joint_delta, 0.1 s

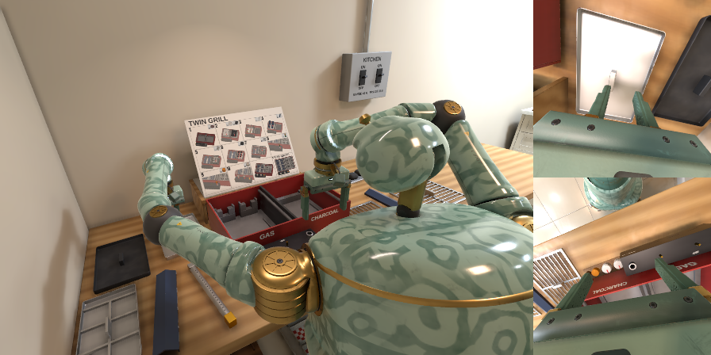R joints 146 4 -98 100 159 -96 109, 379 55 192, 0 0 -100, -18 98 0, 110. L joints 108 52 -83 47 127 -121 56, 612 523 72, 0 -1 -100, -33 94 -1, 40. Torso joints 192. Base. Camera -231 314 606, 89 -14 -43, -18 -98 -4

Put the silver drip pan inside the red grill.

L500500500501499501500500
